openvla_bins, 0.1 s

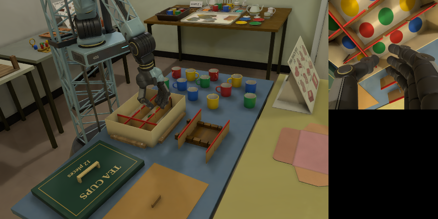R -40 -28 1253, 17 81 56, 88 -38 28, 17, tips 0 -21 175, 30 19 178, 0 19 178, -30 19 178. Base. Camera 767, -8 -85 -52

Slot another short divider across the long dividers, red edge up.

146 127 127 128 147 140 29 128 128 128 128 128 128 128 128 128 128 128 128 128 128 128
